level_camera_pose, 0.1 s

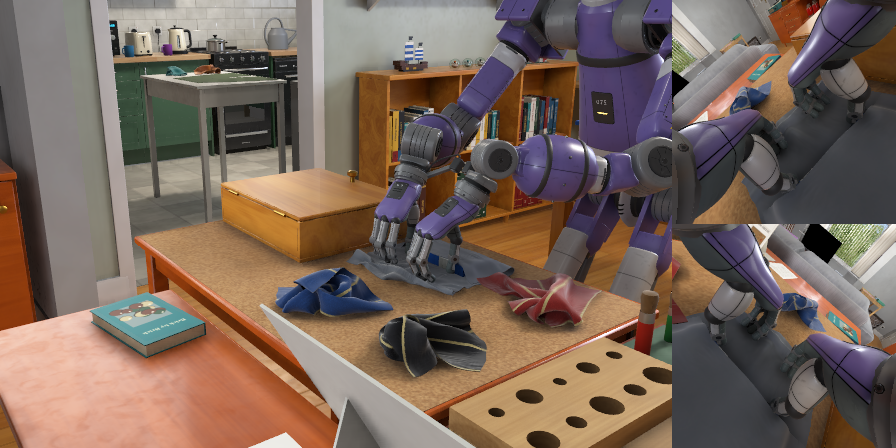R 124 444 1228, 6 100 3, -63 6 -77, 42, tips 15 22 125, 21 79 124, 5 77 124, -12 71 122. L 181 444 1139, 6 100 4, 95 -7 31, 42, tips 15 -21 124, 21 -79 124, 4 -77 124, -13 -71 122. Base. Camera 1239, 0 30 95, 100 1 0
R531611557506600503437506423042t500500500i500500500m500500500r500500500 L545611535506600504595493531042t500500500i500500500m500500500r500500500 B500500500

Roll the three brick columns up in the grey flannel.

R532611558506600504437506423051t500497500i500502501m499509501r500505500 L546611535506600504595493531052t500503500i500491499m500492500r500496500
